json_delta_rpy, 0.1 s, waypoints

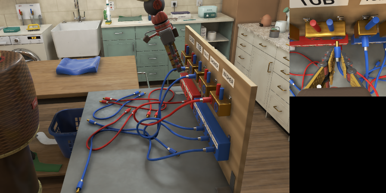R 808 84 272, 35 -1 -93, -1 -100 0, 16. Base. Camera 593 -995 664, 5 90 -44, 100 -8 -4

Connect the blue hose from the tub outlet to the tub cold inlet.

{"arm": {"position": {"x": 6.0, "y": -0.5, "z": -2.0}, "rotation": {"roll": 0.0, "pitch": 0.0, "yaw": 0.3}, "grip": 0.00}, "base": {"forward": 0.2, "left": -0.1, "turn_left": 0.0}}
